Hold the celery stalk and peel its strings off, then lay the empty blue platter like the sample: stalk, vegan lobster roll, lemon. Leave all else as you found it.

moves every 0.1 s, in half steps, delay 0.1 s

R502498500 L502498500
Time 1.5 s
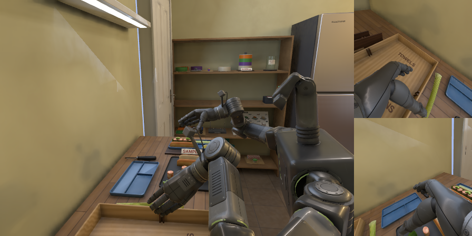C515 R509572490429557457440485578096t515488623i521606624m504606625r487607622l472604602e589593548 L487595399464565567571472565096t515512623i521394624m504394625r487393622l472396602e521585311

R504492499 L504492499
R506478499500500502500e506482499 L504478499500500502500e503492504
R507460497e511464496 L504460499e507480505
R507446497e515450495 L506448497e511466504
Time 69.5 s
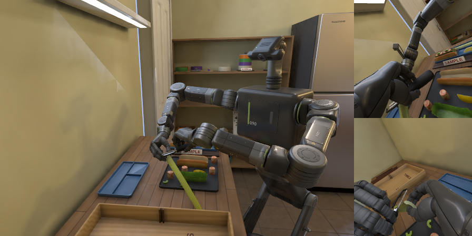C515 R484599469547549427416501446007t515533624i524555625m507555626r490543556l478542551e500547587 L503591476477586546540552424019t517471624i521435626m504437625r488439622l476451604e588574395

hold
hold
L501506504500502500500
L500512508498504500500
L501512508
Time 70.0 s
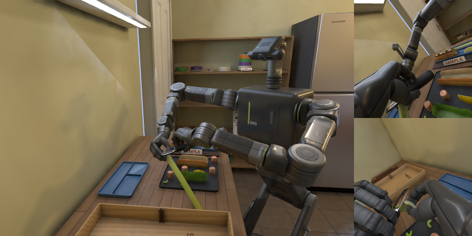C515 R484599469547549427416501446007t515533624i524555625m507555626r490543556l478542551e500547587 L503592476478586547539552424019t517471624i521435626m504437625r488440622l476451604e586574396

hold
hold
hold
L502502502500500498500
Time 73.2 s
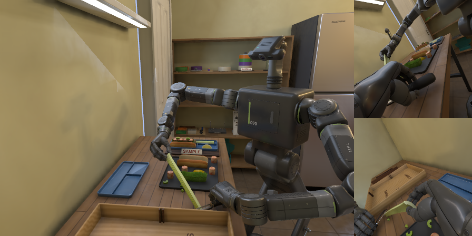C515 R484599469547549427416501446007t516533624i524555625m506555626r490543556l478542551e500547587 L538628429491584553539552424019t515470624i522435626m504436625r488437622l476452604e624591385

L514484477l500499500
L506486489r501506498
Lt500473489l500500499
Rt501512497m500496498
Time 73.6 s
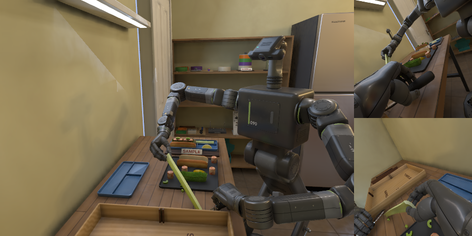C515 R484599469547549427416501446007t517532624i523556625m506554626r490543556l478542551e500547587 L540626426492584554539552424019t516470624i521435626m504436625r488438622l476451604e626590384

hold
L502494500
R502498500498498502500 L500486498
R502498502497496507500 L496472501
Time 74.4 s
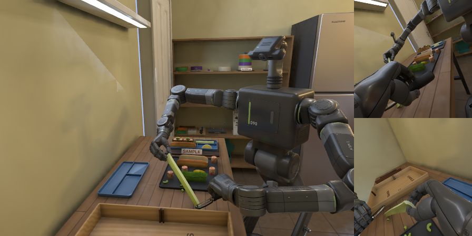C515 R484599469548549427421488440007t516533625i523556625m506554626r490543556l478542551e501553588 L534615431494583555539552424019t516470624i521435626m504436625r488438622l476451604e619586384

R500496502482482526500 L437440577503504495500e424484517
R500496502482482526500 L437440577503504495500e423482521
R502496502481482528500 L439440577505504495500e421480525
R504498501481482526500 L439440577505504495500e420478531
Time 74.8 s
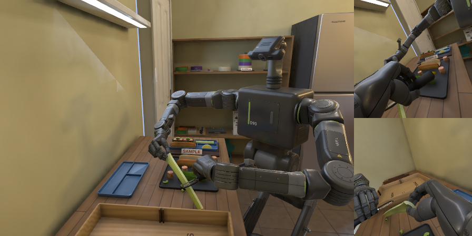C515 R484599469548549427431470434007t515532625i523555625m506555626r490543556l478542551e502559589 L523605445499582557538553424019t516470624i521435626m504436625r488438622l476451604e607583387

R504498501482482526500 L439438577505502495500e419474536
R502498500482482526500 L441442576504502497500e422472541
R504500499484484523500 L447456573502502498500e431478544
R504498499486486521500 L456468569502502500500e441484542
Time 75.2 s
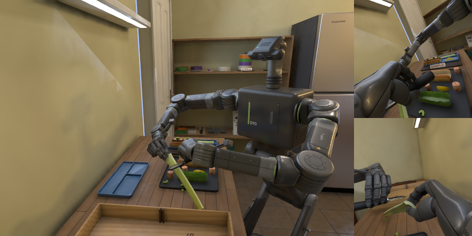C515 R484599469548549427448449432007t515532625i523555625m506555626r490543556l478542551e502565587 L509593462503581559538553425019t516470624i521435626m504436625r488438622l476451604e588577396

R504498499490490514500 L470482555
R504498499494494509500 L483492538
L494500522
L501508514
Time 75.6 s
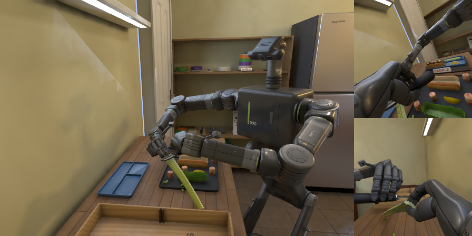C515 R484599469548549427456442432007t515532625i523555625m506555626r490543556l478542551e501566586 L505591471504580559538554425019t516470624i521435626m504436625r488438622l476451604e583576401

hold
L503502504
hold
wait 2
L504500501500498492500
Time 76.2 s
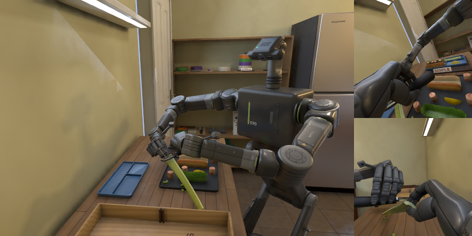C515 R484599469548549427456442432007t515532625i523555625m506555626r490543556l478542551e501566586 L504593472503580559538554425019t516470624i521435626m504436625r488438622l476451604e582577401

L505500505501494484500
L503500506501494485500
Rt501512496i500496498 Ll500500501
Ll501501501
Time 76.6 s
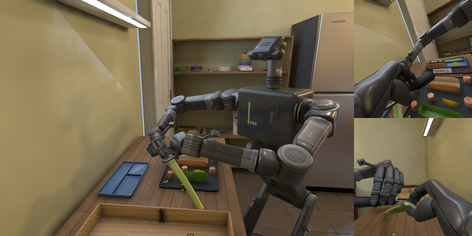C515 R484599469548549427456442432007t514532625i523554625m506555626r490543556l478542551e501566586 L505593473508580560545551426019t516470624i521435626m504436625r488438622l476451604e582576401

Ll501502501
hold
L504500499l501500501
Rt504513496i499497499 L506500499l500498501
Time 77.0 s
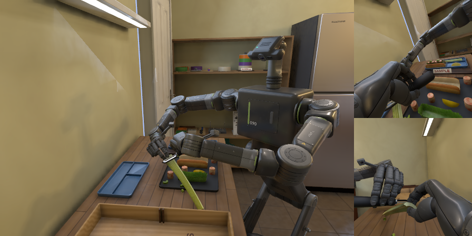C515 R484599469548549427456442432007t513532624i524553624m506555626r490543556l478542551e501567586 L505593473508580560545551426019t516470624i521435626m504436625r488438622l477454604e582576401

Rt504514496m499494497 L511506492
L520516478500500500500
Rt504515496i499496499 L533528461498500502500e534512473
Rt504517495m500493497 L546540444498498502500l499499499
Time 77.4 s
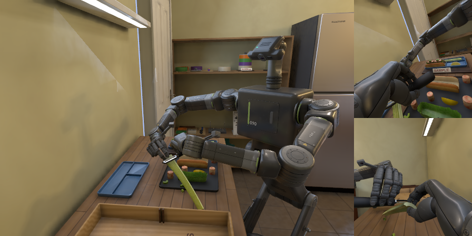C515 R484600469548549427456442432007t513532624i524554624m506555626r490543556l478542551e501567586 L507595470507580559544551426019t515470624i522435626m504436625r488436623l476452605e586578398

Rt505518494i499495498m500492496 L557548434496496503500l499498499
L562552431t502473489r501508497l498498499
L565552433496496503500t503473489e573524466
Rt504517495 L563554435l499500501e574520470
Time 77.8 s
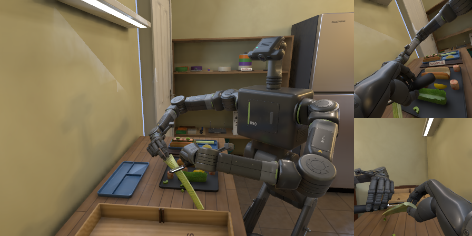C515 R484599469548549427456441432007t514533624i524554624m506555626r490543556l478542551e501567586 L517604457503582558544551426019t513470623i522435626m504436625r488435623l476451603e599583391

L561554434496496503500l502503500e572518472
L561556434496496503500l501501501e571520478
L561558434496496503500l502502501e570518483
R502496500 L561560434498498502500l502501501e567518487
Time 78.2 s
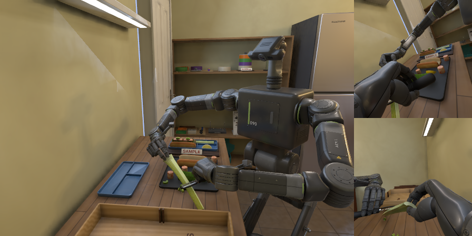C515 R484599469548549427456441432007t514533624i524554624m506555626r490543556l478542551e501566586 L527614445499583556544550426020t514470623i522435626m504436625r488435623l476453603e613586386

L556558439498498500500l502500501e557516491
L544546451498498500500l500496503e544512494
L532534463498498500500l497492503e532506496
L525524471
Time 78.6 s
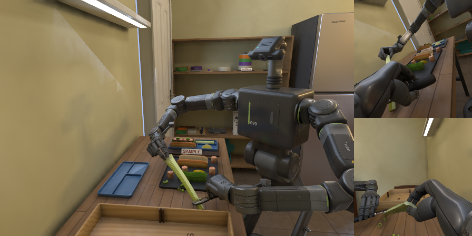C515 R484599469548549427456441432007t515533624i524554624m506555626r490543556l478542551e501567586 L536624434496584554544550425020t513470623i522435626m504435626r488434623l478455604e623589384

L521514474
L515498473
L512486475
L505486485
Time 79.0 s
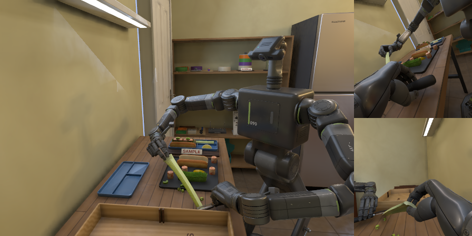C515 R484599469548549427456442432007t515533624i524555625m506555626r490543556l478542551e501567586 L540626428496584554544550425019t514470623i522435626m504435626r488435623l476450605e626588383

L503492495l501504499
Lt501473489r500507498l502507497
Ll502508496
Ri498493497 Lt500473489l502505497
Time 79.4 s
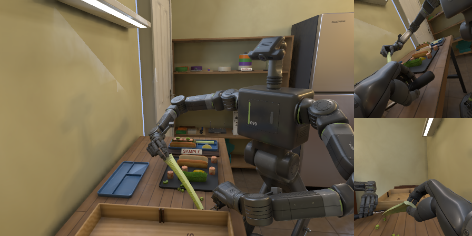C515 R484599469548549427456442432007t515533624i524555625m506555626r490543556l478542551e501567586 L540625427496584554544550426019t515470623i521435626m504436625r488437622l477454603e626588383

Lr501505498l500498501
R502498500500498502500 L502494500l499495502
R502498500499498504500 L500482498
R502496500497496507500 L491468504
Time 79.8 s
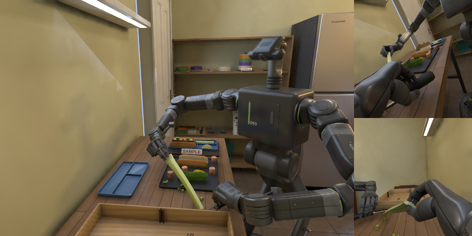C515 R484599469548549427457441432007t515533624i524555625m506555626r490543556l478542551e501567586 L540624427496584554544550426019t515470623i521435626m504436625r489437622l477453603e626588383

R502496502494494509500 L477452517
R502498502490490514500 L460442538502500500500
R502500502487486519500 L446440557504502497500e442482505
R502498500486484521500 L437444573e429482511
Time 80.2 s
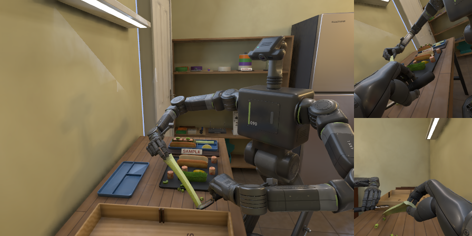C515 R484599469548549427463436432007t515533624i524555625m506555626r490543556l478542551e501567585 L536617430496584554545550426019t515470623i521435626m504436625r489437622l477452603e622586383

R502498500486484523500 L433448578502502498500e424484518
R502498500484484523500 L433448578504500499500e423486525
R502500500484484523500 L435446575504500499500e422482527
R502500500486484523500 L437448575504500499500e420480531
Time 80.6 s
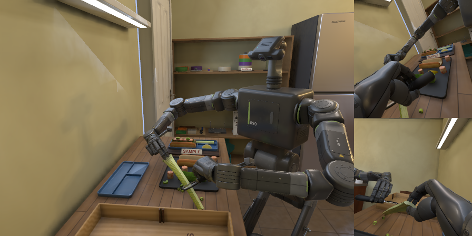C515 R484599469548549427483424437007t515533624i524555625m506555626r490543556l478542551e499570580 L521605447499582557545551426019t515470623i521435626m504436625r489437622l477452603e603581388

R504498499486484523500 L437448575502502500500e420478538
R502498500486486521500t502514495m500493496 L437452577502502500500e423478543
R502500500487488519500t502511496i499495498m500495497 L445462576502500500500e431480544
R502500500491490516500 L457476565
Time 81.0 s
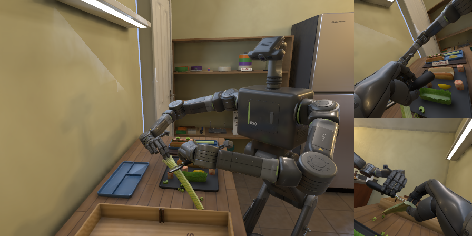C515 R483600469548550428501417444007t515533624i524555624m507555626r490543556l478542551e497572576 L508596462501582558544552426019t515470623i521435626m504436625r489437622l477452603e588577396

R504498499494492511500 L472486548
R504498499497496507500 L485496529
R504496497498498502500 L493504518
L498508511
